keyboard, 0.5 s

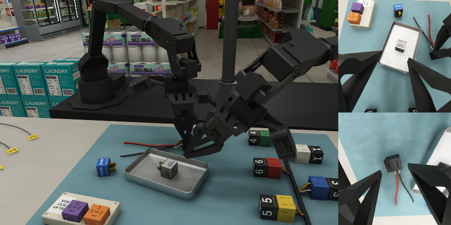R 21 298 553, 1 100 0, 2 0 -100, 50. L 36 261 416, -61 78 14, 37 13 92, 50. Camera 1196, -2 41 91, 100 4 0

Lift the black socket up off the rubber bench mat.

R> a1 f22 w1
